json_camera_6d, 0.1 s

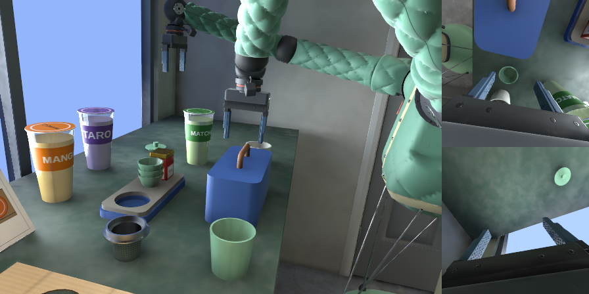R -178 -302 1212, -6 96 29, -40 24 -89, 110. L 61 -29 846, -8 96 28, -96 -15 23, 82. Camera 327, 6 -96 -29
{"right": {"position": [-0.178, -0.302, 1.212], "rotation": [0.916, 0.169, -0.364, -0.396, 0.244, -0.885], "gripper": 0.110}, "left": {"position": [0.061, -0.029, 0.846], "rotation": [-0.265, 0.252, -0.931, -0.961, -0.145, 0.235], "gripper": 0.082}}

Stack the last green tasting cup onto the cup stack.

{"right": {"position": [-0.177, -0.302, 1.212], "rotation": [0.916, 0.171, -0.363, -0.396, 0.242, -0.885], "gripper": 0.110}, "left": {"position": [0.077, -0.007, 0.865], "rotation": [-0.267, 0.259, -0.928, -0.961, -0.143, 0.236], "gripper": 0.082}}
